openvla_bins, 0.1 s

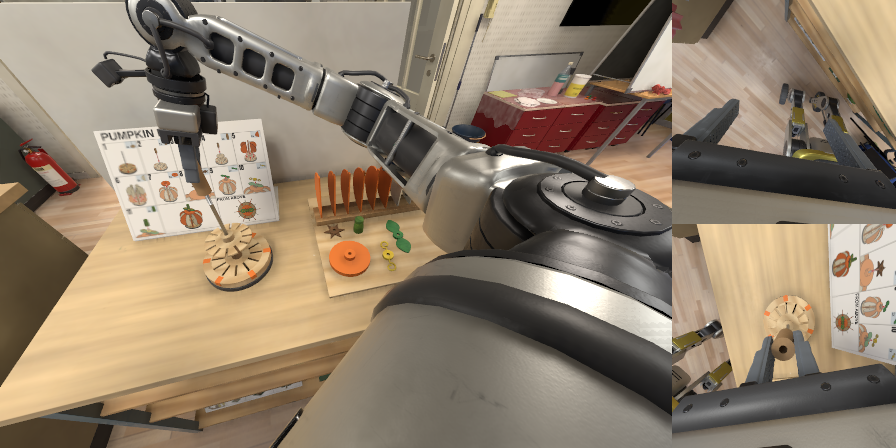R -258 -96 405, -25 74 63, -31 -67 67, 25. L -345 217 69, 0 71 71, 67 -53 52, 110. Base. Head -48 45. Camera 504, 0 -71 -71

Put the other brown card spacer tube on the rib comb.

128 129 129 128 128 128 0 128 128 128 128 128 128 255 128 128 128 128 128
